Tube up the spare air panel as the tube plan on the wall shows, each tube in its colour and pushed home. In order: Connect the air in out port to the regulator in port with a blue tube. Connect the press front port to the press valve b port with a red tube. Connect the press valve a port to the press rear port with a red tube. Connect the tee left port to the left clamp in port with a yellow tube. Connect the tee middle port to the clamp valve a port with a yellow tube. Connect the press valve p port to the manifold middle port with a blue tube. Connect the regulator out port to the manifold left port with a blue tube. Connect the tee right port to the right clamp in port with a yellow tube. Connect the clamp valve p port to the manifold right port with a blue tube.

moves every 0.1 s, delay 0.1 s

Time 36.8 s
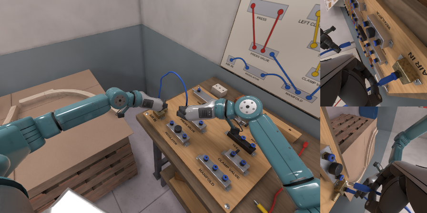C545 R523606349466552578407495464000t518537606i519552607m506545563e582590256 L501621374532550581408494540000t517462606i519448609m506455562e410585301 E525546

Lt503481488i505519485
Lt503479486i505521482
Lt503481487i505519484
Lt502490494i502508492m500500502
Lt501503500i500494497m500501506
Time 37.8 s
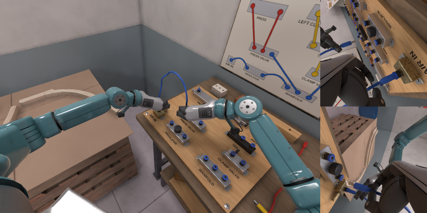C545 R523606349466552578407495464000t518537606i519552607m506545563e581590256 L501620374532549581408494540011t517472607i517434607m506457572e410585301 E525546

L499500497
L497498492t500499500
L494492486
L490484481499501500500
L487475476498502500500
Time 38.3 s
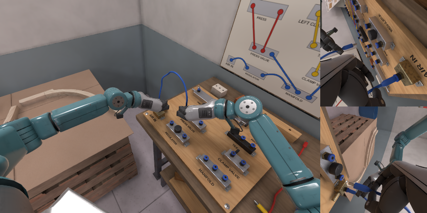C545 R523606349466552578407494463000t518537606i519552607m506545563e581590256 L499618370532550581408494540010t518471607i518435608m506456574e405583299 E525546

L485464475498503500500
L485455477497504501500
L486449480495505501500
R499500501 L485446487495506501500
R496500502 L483446497495506501500
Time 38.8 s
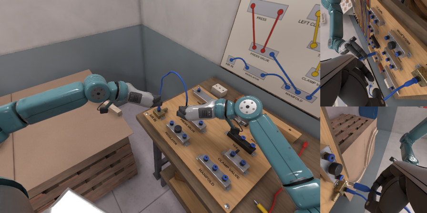C545 R523606349466552578407494463000t518537606i519552607m506545563e582590256 L492600359536554576411495545010t518471607i518435608m506456574e394571297 E525546

R491502504500500501500 L481448507494506501500
R485506508 L480449517494506501500
R480511510501500501500 L479452522495506501500
R478515511501501502500e483498508 L481459522496505500500
R482517509e488497507 L485468518496504500500
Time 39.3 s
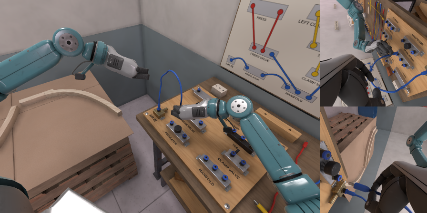C545 R517609352465552578407494463000t518537606i519552607m506545563e576590259 L483573363542562567416498554010t518471607i518435608m506456574e392559301 E525546

R489514506e493496506 L490478512
R495510503e496498503 L494488507499501501500
R498505501e498499501 L497495503
hold
L501500500500500500500
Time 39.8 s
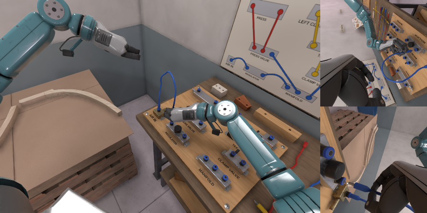C545 R511615355465551579407492464000t518537606i519552607m506545563e572588261 L478563368544564562419500558010t518471607i518435608m506456574e396558306 E525546

hold
L500500500
R500502500
R500504500e501499501
R500506501e502498501
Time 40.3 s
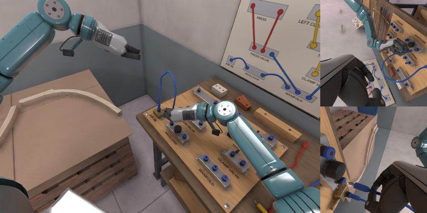C545 R511616355465551579407492464000t518537606i519552607m506545563e572588261 L478563368545564562419500558010t518471607i518435608m506456574e396558306 E525546

R501507501e502498502
R500507500e501498501
R500505500e501498501
Re501499501
hold
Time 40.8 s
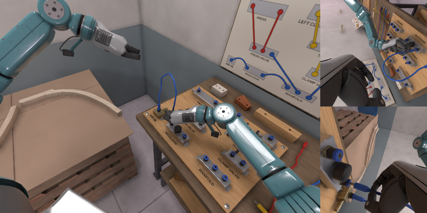C545 R511619355465551579407492464000t518537606i519552607m506545563e573588261 L478563368544564562419500558010t518471607i518435608m506456574e396558306 E525546

hold
hold
R500504499502500501500
R501508498504500501500
R501507498
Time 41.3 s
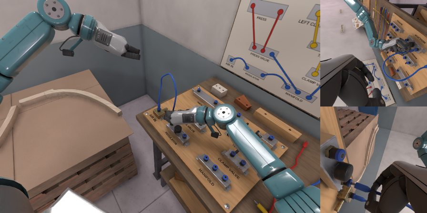C545 R512619355465548580407492464000t518537606i519552607m506545563e573589261 L478563368544564562419500558010t518471607i518435608m506456574e396558306 E525546

R501507499e502500499
R501511499e502499501
R501515498
R502517498
R502519498e497501499
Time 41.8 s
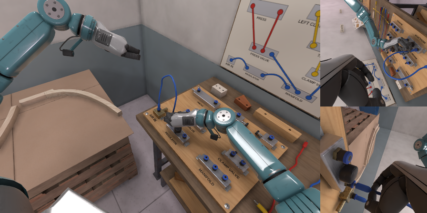C545 R512621355465547581407492464000t518537606i519552607m506545563e573589261 L478563368544564562419500558010t518471607i518435608m506456574e396558306 E525546

R502519498e499501500
hold
hold
hold
hold
R501507499500500500500
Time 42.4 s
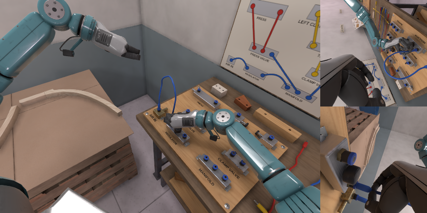C545 R512622355465547581407492464000t518537606i519552607m506545563e574588261 L478563368544564562419500558010t518471607i518435608m506456574e396558306 E525546

R500500500
R500498500
R500498500 L500500501
hold
Rt503522486i505480485
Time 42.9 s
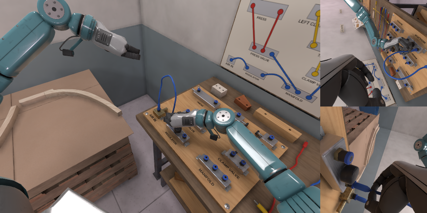C545 R512621355465547581407492464000t518537606i519552607m506545563e574588261 L478563368544564562419500558010t518471607i518435608m506456574e396558306 E525546

Rt502518489i504483488m500501498
Rt502514492i503486491
Rt501511494i502489493
R500499501
R500498501m500500501
hold
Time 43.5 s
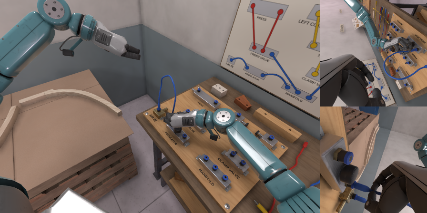C545 R512621355465547581407492464000t518537606i520552608m506546561e574588261 L478563368544564562419500558010t518471607i518435608m506456574e396558306 E525546

hold
Rt501512493i502488492
Rt501508496i501493495m500499503
Rt500499499i499504499m500498507
Rt500493502i498512500m500497509
Rt499492501i497513500m500499508
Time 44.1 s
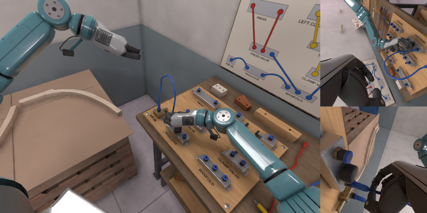C545 R512621355465547581407492464000t518537606i520554607m506544567e574588261 L478563368544564562419500558010t518471607i518435608m506456574e396558306 E525546

Rt499493500i497510500m500500506
Ri499503500m500501505
Rt500499500
R501500499m499501503
R503499494
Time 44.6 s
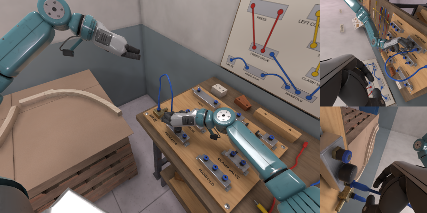C545 R512620355465547581407492464010t518529606i518565608m506543575e575588261 L478563368544564562419500558010t518471607i518435608m506456574e396558306 E525546

R506496488m499501501
R514490480m500501499
R523485475m500500498
R534479473e543498476
R541473474499501500500e545492475
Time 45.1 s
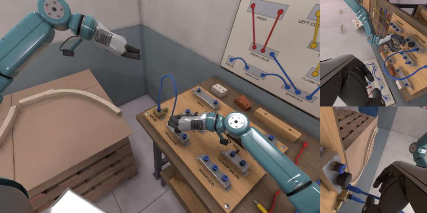C545 R521614345465547581407492464011t518529607i518565608m506544575e590589252 L478563368545564562419500558010t518471607i518435608m506456574e396558306 E525546

R546470477499503500500e544487475
R547470480498505500500
R547470481497507499500
R547470481497508499500
R547470481497508499500
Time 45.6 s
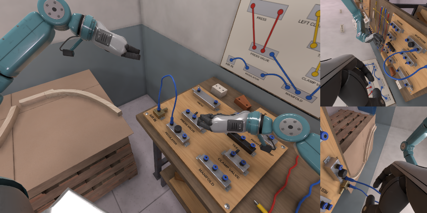C545 R544600335473550582404493473010t518529607i518565608m506544574e607583241 L478563368545564562419500558010t518471607i518435608m506456574e396558306 E525546

R547471480497509499500
R548471480497509498500e528475471
R548473481497509498500e525474470
R549475481497509499500
R549477480497508499500
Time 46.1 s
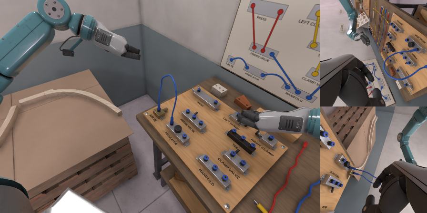C545 R572584324489555583401494491010t518529607i518565608m506544574e625569223 L478563368545564562419500558010t518471607i518435608m506456574e396558306 E525546

R550478479496508499500
R550478480497509499500
R550479480497509498500
R550479480497509498500e508477473
R551478480497509499500e506477475
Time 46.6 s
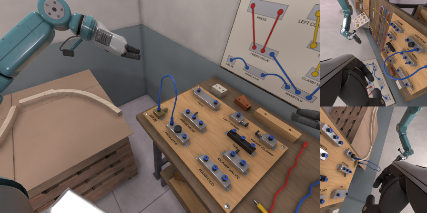C545 R599573313503560580400497507010t518529607i518565608m506544574e631558207 L478563368545564562419500558010t518471607i518435608m506456574e396558306 E525546

R550479481497509499500e504480478
R545481482497508499500
R538484485497507499500
R527488489498505499500
R517493493499503499500
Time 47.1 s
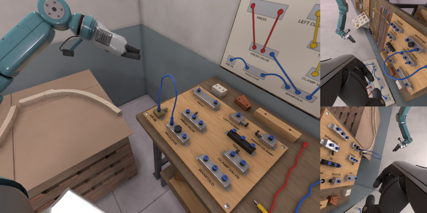C545 R620564305514564576402499519010t518529607i518565608m506544574e632552199 L478563368545564562419500558010t518471607i518435608m506456574e396558306 E525546

R508496497499502499500
hold
R500500500
R500501500
hold
B500500496
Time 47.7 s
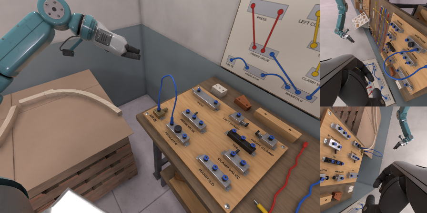C545 R623563304516564575402500521010t518529607i518565608m506544574e632550198 L478563368544564562419500558010t518471607i518435608m506456574e396558306 E525546

B500501486
B501503472
B502505458
B503506446
B504507437
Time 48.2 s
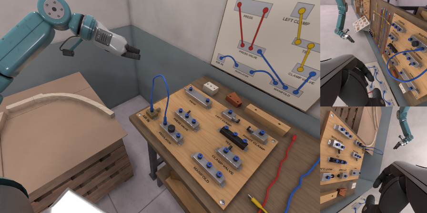C545 R623563304516564575402500521010t518529607i518565608m506544574e631550195 L478563368544564562419500558010t518471607i518435608m506456574e398558308 E525546

B504508430
B504508427
B504508428
B504508432
B503507439
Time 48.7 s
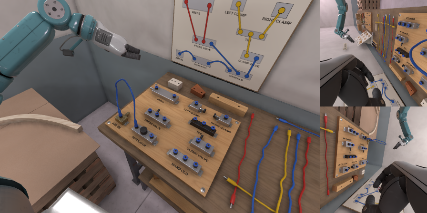C545 R623563304516564575402500521010t518529607i518565608m506544574e631550195 L478563368544564562419500558010t518471607i518435608m506456574e398558309 E525546

B503506448
B502504460
B501503474
B500501489
hold
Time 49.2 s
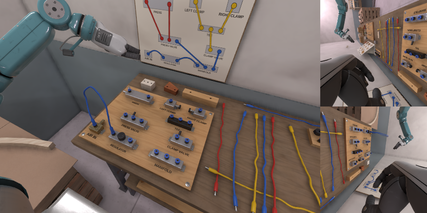C545 R623563304516564575402500521010t518529607i518565608m506544574e632550198 L478563368544565562419500558010t518471607i518435608m506456574e396558306 E525546

hold
hold
hold
hold
L505500495498500501500
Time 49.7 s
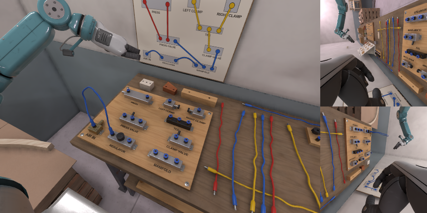C545 R623563304516564575402500521010t518529607i518565608m506544574e632550198 L478563368544564562419500558010t518471607i518435608m506456574e396558306 E525546

L511501490496499502500
L522502481492498504500
L531503473489498506500
L539503465486498508500
L544504460484497509500
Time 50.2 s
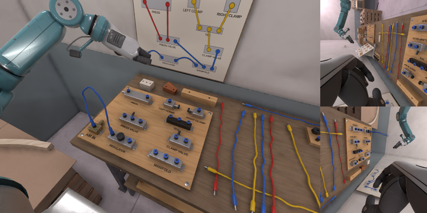C545 R623563304516564575402500521010t518529607i518565608m506544574e632550198 L490564357537577552417502555010t518471607i518435608m506456574e403558311 E525546

L546504458483497509500
L546504458483497508500
L546504459483497508500
L546504459482496509500
L547504459482496509500
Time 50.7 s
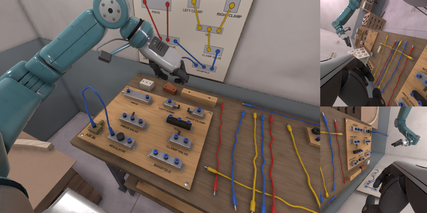C545 R623563304516564575402500521010t518529607i518565608m506544574e632550198 L514567335521594527413505549010t518471607i518435608m506456574e425558323 E525546

L546505459483497509500e550496511
L543509462483497508500e546497507
L538514467483497508500e542503502
L530525475484497508500
L522537482484497508500
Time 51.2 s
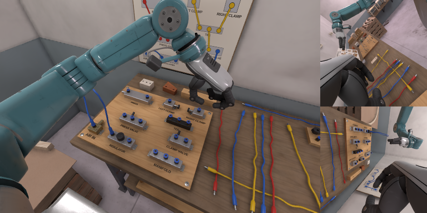C545 R623563304516564575402500521010t518529607i518565608m506544574e632550198 L534574316504600498410504542010t518471607i518435608m506456574e448559326 E525546

L514549490484497508500
L508557496483497508500
L506562499483496508500
L506563499484496509500
L507561497485497508500
